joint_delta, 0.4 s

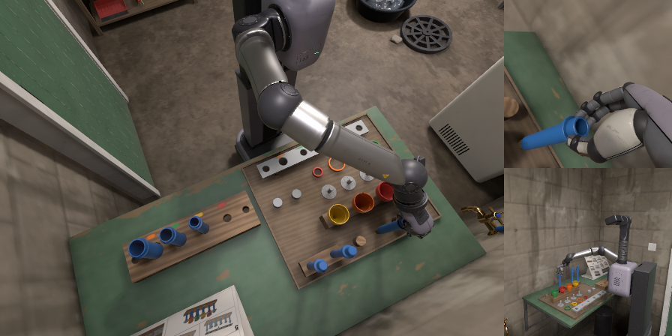R joints 110 22 57 71 -88 -44 43, 658 -50 184, 0 0 -100, 98 18 0, 17, tips 12 23 104, 21 53 105, 5 52 105, -8 34 51. Torso joints 814. Base. Camera 570 -426 869, -33 15 -93, 49 87 -3

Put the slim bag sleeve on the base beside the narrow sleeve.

R627600486612520415534485t502514496i498490496m500495498r500500497 B500500500
